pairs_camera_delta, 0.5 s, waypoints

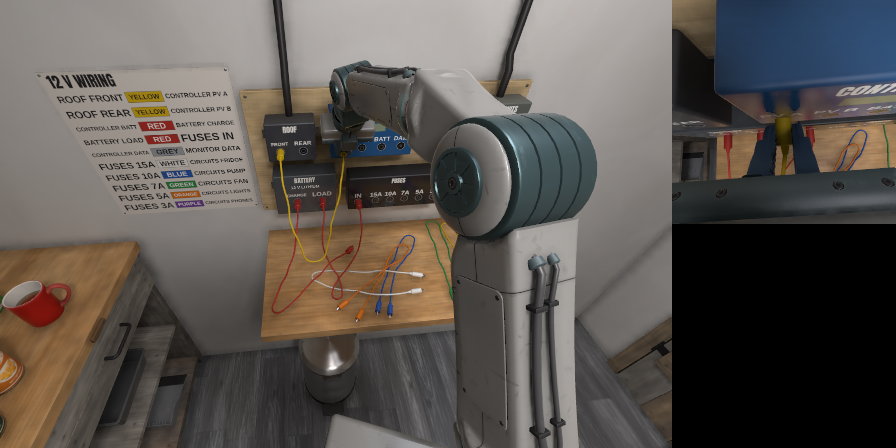R 18 -180 743, -6 26 96, 99 -7 8, 15. Base. Head 15 43. Camera 1576, 0 -73 -68

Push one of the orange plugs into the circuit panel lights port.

position x=+1 y=+2 z=-13 grip=+13 | base forward=+0 left=+0 turn_left=+0.0
